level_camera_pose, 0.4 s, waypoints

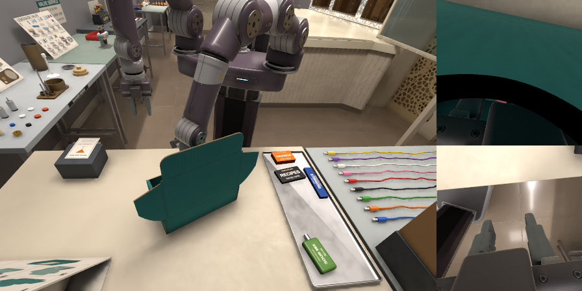R -265 407 669, 0 100 1, -98 0 -18, 42. L -49 525 410, 0 100 1, -85 1 -52, 54. Base. Camera 581, 4 64 77, 100 -6 0
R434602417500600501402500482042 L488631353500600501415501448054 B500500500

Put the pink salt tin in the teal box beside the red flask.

L488641352500600500415500448044
